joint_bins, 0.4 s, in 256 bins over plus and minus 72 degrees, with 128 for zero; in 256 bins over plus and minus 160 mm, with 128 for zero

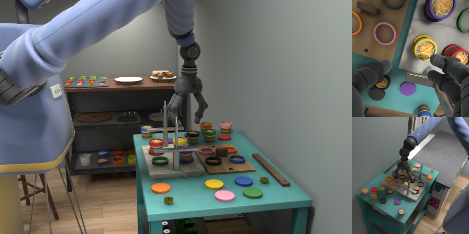R joints 124 18 -114 117 -63 25 -11, 620 25 143, -3 1 -100, -94 -33 3, 63, tips 0 -44 176, 15 42 178, -15 42 178. Torso joints 615. Base. Camera 454 -1282 530, 9 96 -27, 100 -9 0

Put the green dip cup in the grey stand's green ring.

121 119 131 111 123 127 172 107 128 128 128 128 128 128 128 128 128 128 128 128 128
